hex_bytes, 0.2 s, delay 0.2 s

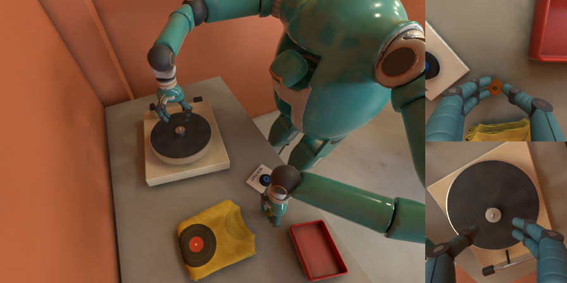R -162 534 551, 0 100 1, -99 -1 16, 56, tips 0 -37 146, 12 36 147, -12 36 147. L 154 696 248, -1 100 1, 13 1 -99, 16, tips 0 17 144, 12 -16 146, -12 -16 146. Base. Camera 1447, -4 78 63, 100 5 0

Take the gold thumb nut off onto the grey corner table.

8008008008008008008DA8008008008008008008008008008087FD840800800800FDF800800800800800800800800800800800800
